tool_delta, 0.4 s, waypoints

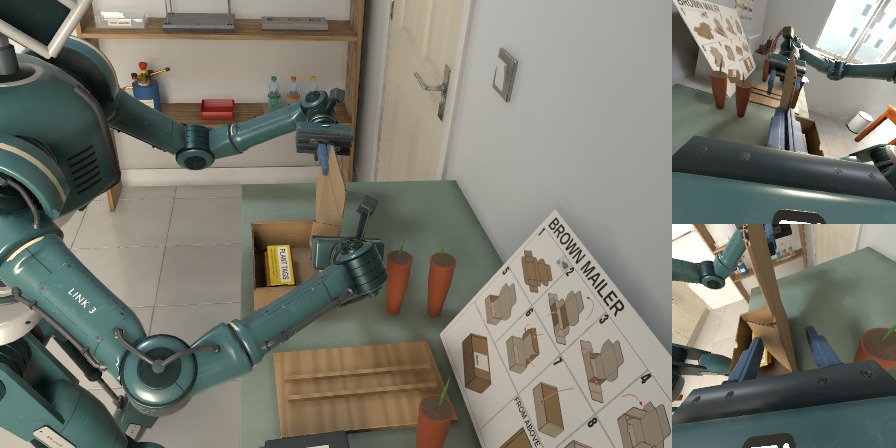R 30 612 860, -15 43 89, 99 9 12, 60. L 13 557 1030, 12 17 -98, -99 -9 -14, 2. Base. Camera 1609, 3 55 83, 100 -5 0

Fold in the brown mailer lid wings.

R503494502501501499442 L500500501500499500498 B500500500
